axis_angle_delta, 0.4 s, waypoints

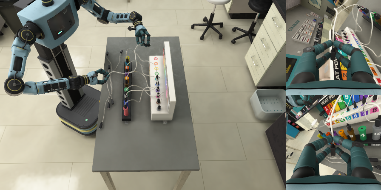R 437 -55 190, 42 84 -35, 66 -55 -52, 0, tips 18 -8 129, 19 7 128, -19 11 131, -19 -13 131. L 566 216 304, 69 -68 -22, -45 -17 -87, 0, tips 18 7 129, 19 -9 129, -19 -13 131, -19 12 131. Base. Camera 1104 -764 1306, -28 50 -82, 87 49 0

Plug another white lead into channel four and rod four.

right position: 2.9 -2.2 -0.2; rotation: 0.19 -0.50 -0.84 18.0; thumb: 0.0 1.8 -1.1; index: 0.0 -2.5 -1.6; middle: 0.0 -3.5 -2.3; ring: 0.0 3.6 -2.2
left position: -1.5 2.0 -6.8; rotation: -0.50 0.74 0.46 28.2; thumb: 0.0 -1.4 -0.7; index: 0.0 2.2 -1.2; middle: 0.0 2.8 -1.5; ring: 0.0 -2.9 -1.6
base: 0.0 0.0 0.0
